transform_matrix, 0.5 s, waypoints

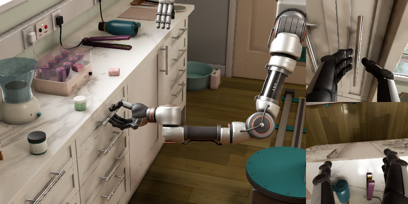R 621 18 261, 0 0 -100, 0 100 0, 126, tips 0 -75 145, 23 74 147, 0 74 147, -23 74 147. L 683 537 31, 99 0 -14, 14 0 99, 21, tips 0 21 145, 23 -18 147, 0 -18 147, -23 -18 147. Camera -23 2161 958, 29 -85 -44, -95 -31 -1
right matrix: -1.000 0.000 0.000 0.621 0.000 1.000 -0.001 0.018 0.000 -0.001 -1.000 0.261; gripper: 0.126; thumb: 0.000 -0.075 0.145; index: 0.023 0.074 0.147; middle: 0.000 0.074 0.147; ring: -0.023 0.074 0.147
left matrix: -0.001 0.135 0.991 0.683 1.000 -0.001 0.001 0.537 0.001 0.991 -0.135 0.031; gripper: 0.021; thumb: 0.000 0.021 0.145; index: 0.023 -0.018 0.147; middle: 0.000 -0.018 0.147; ring: -0.023 -0.018 0.147

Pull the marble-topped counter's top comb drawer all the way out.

right matrix: -1.000 0.000 0.000 0.621 0.000 1.000 0.000 0.018 0.000 0.000 -1.000 0.261
left matrix: -0.003 0.138 0.990 0.696 1.000 -0.001 0.003 0.537 0.001 0.990 -0.138 0.029; gripper: 0.003; thumb: 0.000 0.012 0.145; index: 0.023 -0.007 0.147; middle: 0.000 -0.007 0.147; ring: -0.023 -0.007 0.147
